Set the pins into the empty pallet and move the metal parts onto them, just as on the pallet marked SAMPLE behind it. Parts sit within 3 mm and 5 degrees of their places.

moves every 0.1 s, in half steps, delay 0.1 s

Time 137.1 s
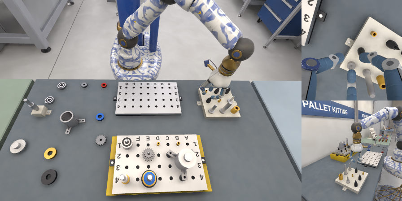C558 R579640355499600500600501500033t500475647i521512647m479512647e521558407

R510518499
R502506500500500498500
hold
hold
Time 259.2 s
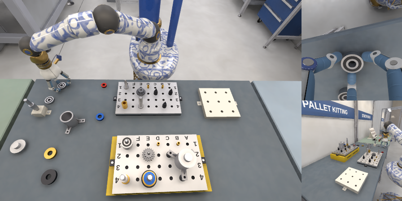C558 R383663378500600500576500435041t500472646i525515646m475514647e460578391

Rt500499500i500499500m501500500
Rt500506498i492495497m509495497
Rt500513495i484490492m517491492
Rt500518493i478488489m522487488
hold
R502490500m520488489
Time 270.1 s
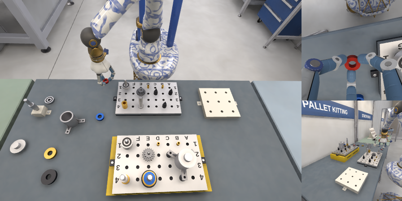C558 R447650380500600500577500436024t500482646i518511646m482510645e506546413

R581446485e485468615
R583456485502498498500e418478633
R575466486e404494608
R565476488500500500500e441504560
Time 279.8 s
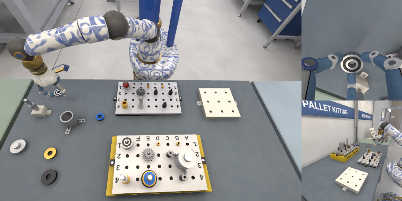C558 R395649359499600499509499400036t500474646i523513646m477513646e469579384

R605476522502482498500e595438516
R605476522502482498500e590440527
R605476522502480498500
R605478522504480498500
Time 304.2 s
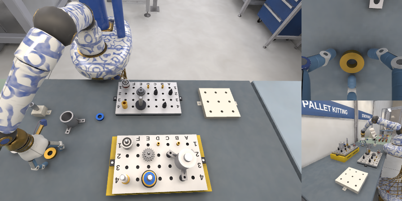C558 R400663289500600500582500442064t500460647i535520647m466520647e438561348

Rt500505500i495497500m504497500
Rt500506500i495497500m504498500
Rt500505500i495497500m505498500
Rt500506500i495497500m505498500
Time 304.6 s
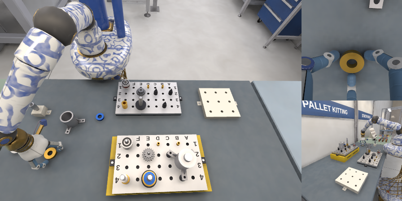C558 R400663289500600500582500442051t500467647i529517647m471517647e438561348

Rt500505500i495497500m504498500
Rt500501500i499499500m504497500
Rt500502499i497498499m501499500
Rt500509496i489493495m509494496
Rt500516494i481489491m517490492
R500490500t500519493i477487489m521488490
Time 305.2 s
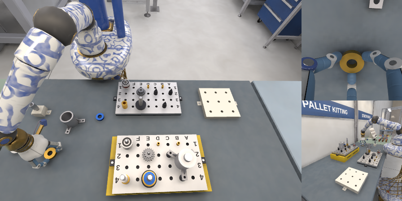C558 R400663289500600500582500442041t500471646i525515647m475514647e438561348

R502472502t500519493i477486489m521488490
R517456511t500518493m521488489e521474517
R541448524
R564450537
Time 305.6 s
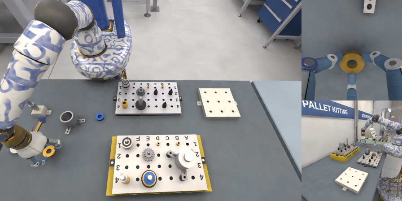C558 R403657290500600499582500442040t500473646i524515646m476514646e440557350

R579456548502498500500
R585464551
R591470553e557456559
R591472553e555462561
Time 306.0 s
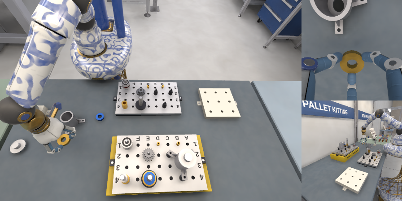C558 R420648301500600499582499443040t500473646i524515646m476514646e451545361

R589474553e550462563
R589474555
R591474553500498502500
R591476553
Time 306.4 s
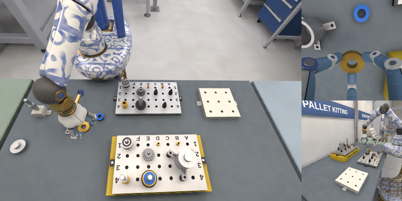C558 R439643312500600499582499443040t500473646i524515646m476514646e461537375

R589476553
R589474553e528480565
R591474553e526484565
R589476553e519486561
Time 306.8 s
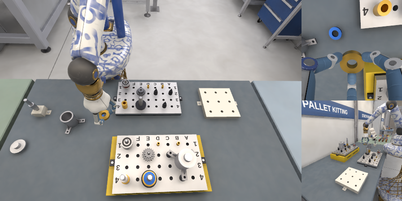C558 R459637324499600499583500444040t500473646i524515646m476514646e468531390

R589476551502498498500e515486559
R589476553
R589480553
R585486551500500500500
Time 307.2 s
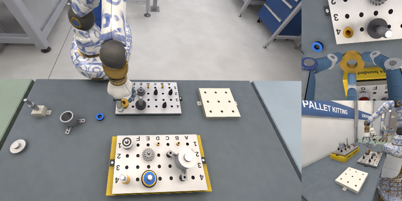C558 R479632336500600500583500444040t500473646i524515646m476514646e471527404

R581496548
R562506537e521510527
R535516520
R514518507
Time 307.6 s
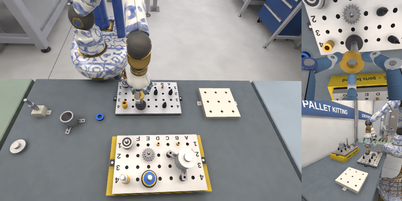C558 R494632345500600499583500444040t500473646i524515646m476514646e475528412

R502508502
hold
hold
hold
hold
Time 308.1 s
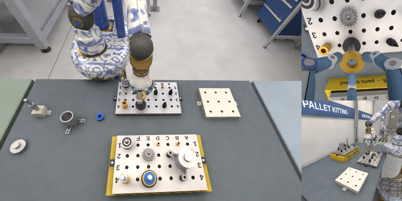C558 R495634346500600500583500444040t500473646i524515646m476514646e476529413

Ri478485489m521488490
hold
hold
R498504500
R496510502502500500500
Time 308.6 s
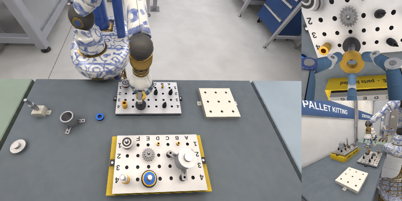C558 R495634346500600500583500444040t500473646i525514646m476514646e476529413

R496510502
R498508500
R500508500
R500512500
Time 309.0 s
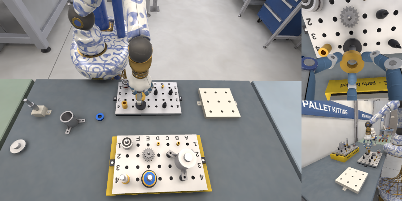C558 R494637346500600501583500444040t500473646i525514646m476514646e477530411

R500522500
R500532500
R500542500
R498546500
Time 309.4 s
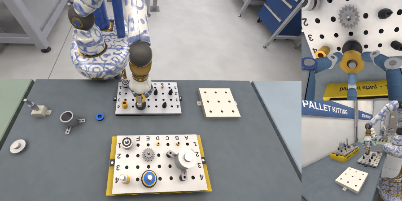C558 R495642346500600501583500444040t500473646i525514646m476514646e479532410

R498540500e517520487
R500532502e516518491
R498520502
R498510500
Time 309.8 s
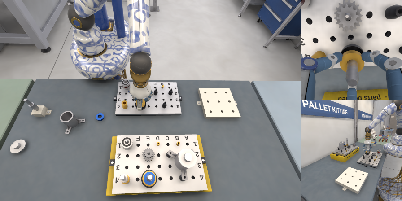C558 R495651346500600501583500444040t500473646i525514646m476514646e483536407

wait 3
R500500500t500509497i488493496m511493496
Rt500499500i499500500m501500500
Ri501500500m499500500
Rt500499500i501501500m499501500
Rt500499500i501501500m499501500
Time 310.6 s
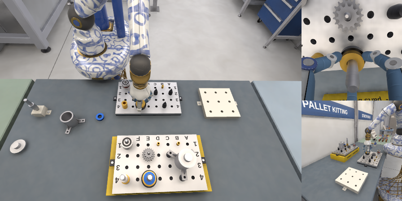C558 R494652346500600501583500444044t500470647i527516647m475516646e483536406

Rt500498500i502501500m498501500
Rt500492500i506503500m493503500
R500498500t500493500m494503500
Ri503502500m496502500
Rt500499500
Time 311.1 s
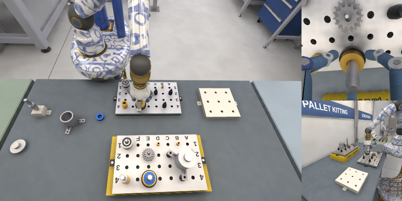C558 R494652346500600501583500444057t500463647i532518647m469518647e483536406

R500500500
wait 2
R500484500
R498464500
R490440499
R478422493
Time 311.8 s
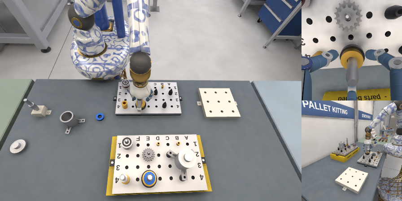C558 R494648346500600501583500444058t500463647i532519647m469519647e481534407

R459420488e457462516
R439428483500498500500e454466508
R419446478e454470497
R403466475
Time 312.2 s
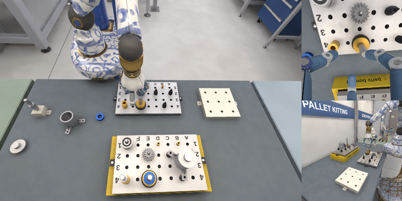C558 R486632344501600500583499445058t500463647i532519647m469519647e472526411

R396486472
R396502472
R403522475500498502500e486504461
R409540477
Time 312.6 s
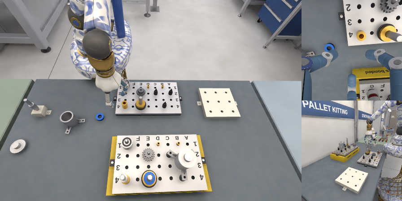C558 R464628338501600500583499445058t500463647i532519647m469519647e462521406

R425560480500500502500
R439578485
R459590490
R478588495e515540441
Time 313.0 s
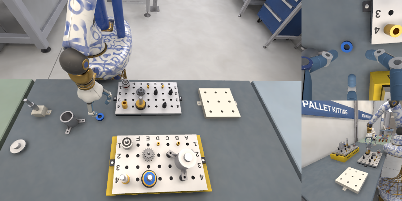C558 R447641333500600501584500446058t500463647i532519647m469519647e462526393

R492568500e516534457
R498544502
R500522502
hold
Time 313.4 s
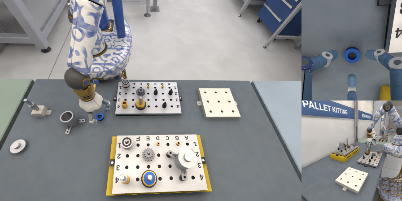C558 R444656333500600501584500446058t500463647i532519647m468519647e464533383

hold
hold
R500514496500498500500
R502530494
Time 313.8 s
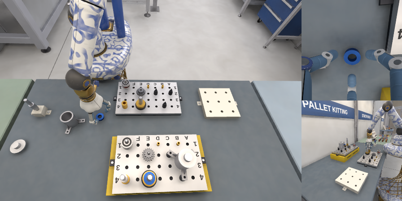C558 R444657333500600500584500446058t500463647i532519647m468519647e464533382

R500532496
R500524500
hold
hold
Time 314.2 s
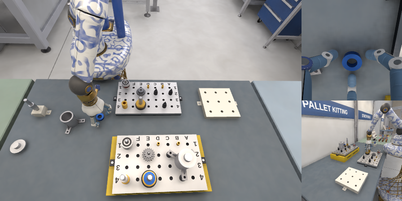C558 R444664332500600500584500446058t500463647i532519647m468519647e465537378

R500500502
hold
Rt500503500i497498500m502498500
Rt500505500i495497500m504497500
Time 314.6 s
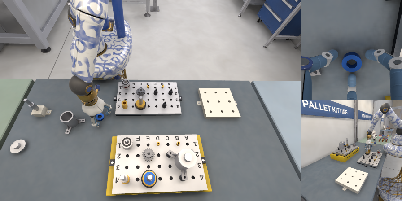C558 R444664332500600500584500446058t500463647i532519647m469519647e465537378

Rt500505500i495497500
Rt500505500i495497500m504498500
Rt500505500i495497500m504498500
Rt500505500i495497500m504498500
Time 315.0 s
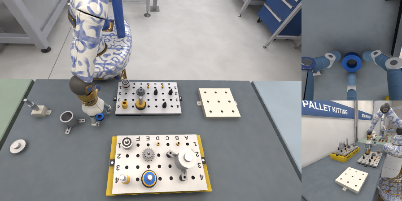C558 R444664332500600500584500446045t500469647i526515647m473516647e465537378

Rt500505500i495497499m504498500
Rt500505500i495497499m504497500
Rt500505500i495497500m504497500
Rt500501500i499499500m501499500
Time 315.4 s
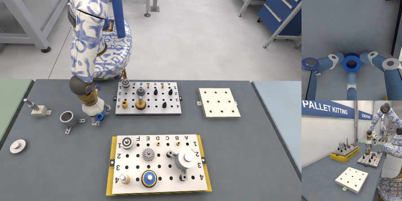C558 R444664332500600500584500446036t500475647i521513647m477513647e465537378

Rt500507497i491494496m509495496
Rt500514494i483490491m517490492
R500498500t500518491i478487487m522488488
R500484500t500517492
R504466500
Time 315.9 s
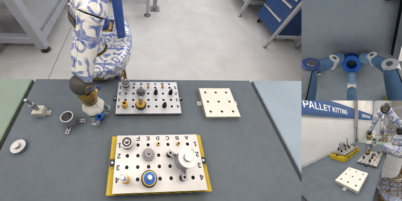C558 R444663332500600500584500446032t500476646i520512646m478513646e465537378

R518446503
R534434508e511470559
R555434515e518472569
R571438518e518476569
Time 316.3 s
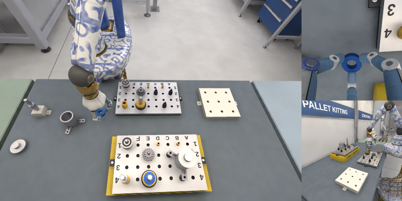C558 R450651333500600500584500446032t500477646i520512646m479513646e465531386

R579446520e517480563
R583454522500502500500
R587460523
R589462523
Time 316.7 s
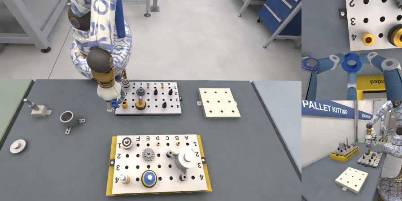C558 R467640338500600500584500445032t500477646i520512646m479513646e468527400

R589466523
R587470523e522506537
R579480522500502500500
R569492518
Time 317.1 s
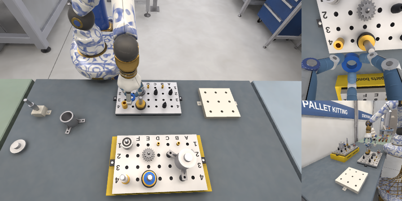C558 R486633343500600500584500445032t500477646i520512646m479513646e472526410

R545506512
R520516505
R506512502
R500504500
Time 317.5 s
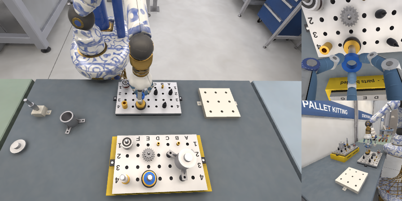C558 R495634346500600500583500445032t500477646i520512646m479513646e476529412

hold
hold
R500504502502500498500
R498510504
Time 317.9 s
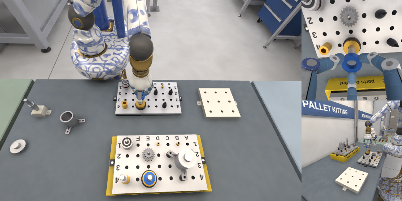C558 R495634346500600500583500445032t500477646i520512646m479513646e476529412

R498510502
R500508502
R500508500
R498512500
